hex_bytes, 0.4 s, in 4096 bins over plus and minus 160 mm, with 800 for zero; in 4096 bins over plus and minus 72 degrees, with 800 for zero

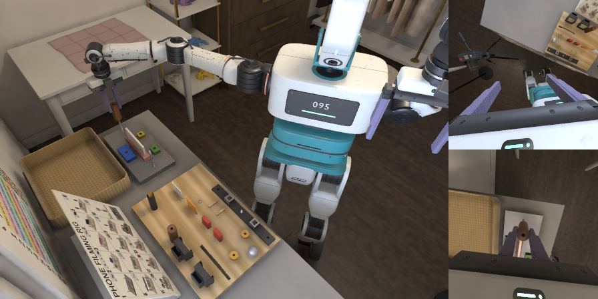R -477 875 1030, 0 100 0, 77 0 64, 31. L 397 516 490, 0 100 0, -95 0 32, 128. Base. Camera 1052, -1 75 67, 100 1 0

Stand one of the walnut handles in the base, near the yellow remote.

80280086D800800800CBE800800800800800800000800800800
